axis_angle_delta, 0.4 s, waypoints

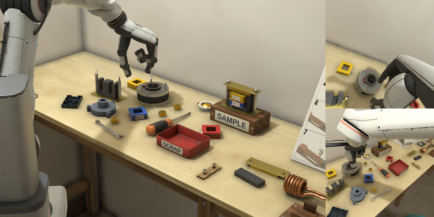R 626 -327 129, 0 1 -100, 38 -93 -1, 30, tips 21 31 176, 22 103 178, 9 62 105, -14 57 94, -30 56 84. Base. Camera -1066 -262 799, 90 -8 -43, -8 -100 1

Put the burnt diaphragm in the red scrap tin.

position: 4.0 -5.2 -0.6; rotation: -0.75 -0.65 -0.13 0.8; gripper: 3.1; thumb: 0.0 0.0 0.0; index: 0.0 -0.1 0.0; middle: 0.0 0.0 0.0; ring: 0.0 0.0 -0.1; little: 0.0 0.1 0.0
base: 0.0 0.0 0.0
